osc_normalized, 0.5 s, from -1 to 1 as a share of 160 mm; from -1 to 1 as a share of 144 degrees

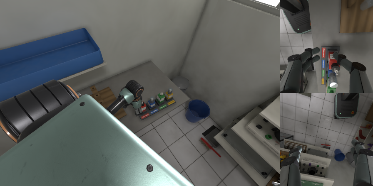R 375 -404 368, 0 0 -100, 0 100 0, 126, tips 0 -75 146, 12 74 147, -12 74 147. L 365 295 168, 1 0 -100, 37 93 0, 34, tips 0 26 145, 12 -25 147, -12 -25 146. Base. Head 40 55. Camera 108 45 875, 44 37 -82, 64 -77 0

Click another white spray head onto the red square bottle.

[-0.004, -0.003, 0.001, 0.000, 0.000, 0.000, -1.00, 0.000, 0.000, 0.000, 0.000, 0.000, 0.000, 0.000, 0.000, 0.000, -0.738, 0.167, -0.237, 0.001, 0.000, 0.025, 0.46, 0.000, 0.000, 0.000, 0.000, 0.000, 0.000, 0.000, 0.000, 0.000, 0.000, 0.000, 0.000, 0.000, 0.000]
